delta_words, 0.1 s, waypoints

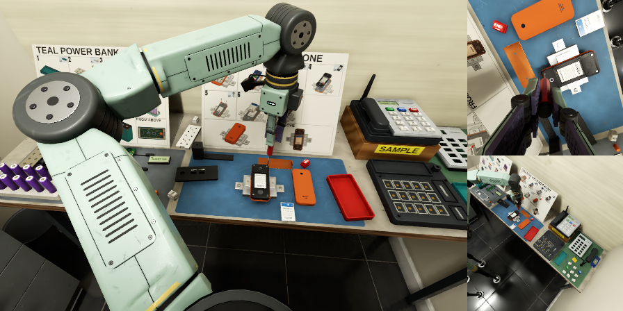R 96 371 433, 1 100 0, -47 1 -88, 12. Base. Head 4 45. Camera 1319, 0 71 70, 100 0 0

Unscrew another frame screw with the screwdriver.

R left 1 cw 29 tipleft 1 close 12 B501500500 E499500
